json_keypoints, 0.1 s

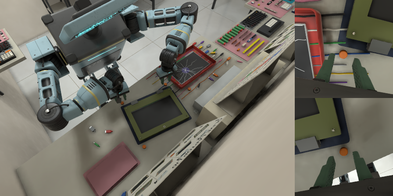R 358 -30 45, -1 0 -100, -16 -99 0, 37. L 407 265 44, 0 0 -100, -16 -99 0, 37. Base. Camera 880 -167 907, -44 27 -86, 57 82 -4
{"right": {"points": [359.4, -30.3, 165.5, 363.1, -1.8, 45.5, 353.9, -58.4, 45.4]}, "left": {"points": [407.1, 264.7, 164.5, 402.1, 236.6, 44.5, 411.2, 293.2, 44.5]}, "base": [0.0, 0.0, 0.000]}

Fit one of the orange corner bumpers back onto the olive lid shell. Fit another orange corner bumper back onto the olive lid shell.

{"right": {"points": [359.5, -30.2, 164.4, 362.7, -2.0, 44.3, 353.5, -58.6, 44.5]}, "left": {"points": [406.9, 264.6, 164.4, 402.0, 236.6, 44.3, 411.0, 293.2, 44.4]}, "base": [0.2, 0.0, 0.000]}
